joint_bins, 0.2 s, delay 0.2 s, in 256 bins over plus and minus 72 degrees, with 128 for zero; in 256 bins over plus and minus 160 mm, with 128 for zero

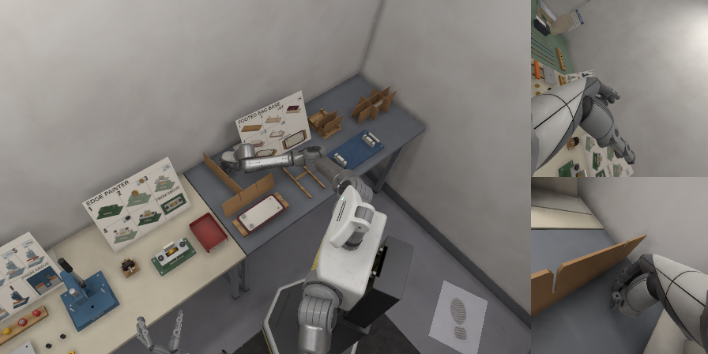R joints 36 48 -48 73 38 -43 40, 739 -414 16, 0 0 -100, 100 -4 0, 12, tips 16 36 135, 26 64 135, 6 64 136, -11 44 66. L joints -21 56 29 134 64 -18 103, 508 452 488, 57 -81 17, -82 -57 2, 104, tips 9 10 133, 25 -112 135, 7 -113 135, -11 -113 131. Torso joints 807. Base. Camera 146 596 1735, 19 -51 -84, -91 -41 4

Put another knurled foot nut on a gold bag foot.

127 130 129 132 129 127 128 1 128 128 128 128 128 128 128 128 128 128 128 127 128 128 128 128 128 128 128 255 128 128 128 128 128 128 128 128 128 128 128 128 128 128 128 128
